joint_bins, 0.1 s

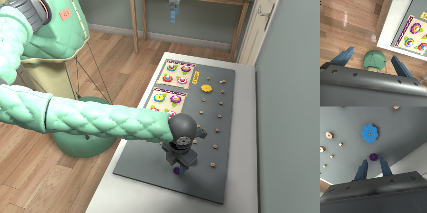R joints 103 64 -116 82 -83 76 -40, 821 -623 46, 0 0 -100, 82 -57 0, 34. L joints 94 49 -84 118 -84 96 -111, 668 176 208, 0 0 -100, 0 -100 0, 110. Torso joints 581. Camera 839 -1006 739, -14 68 -72, 98 21 0

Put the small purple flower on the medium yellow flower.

126 127 128 127 128 126 128 80 128 128 128 128 128 128 128 255 128
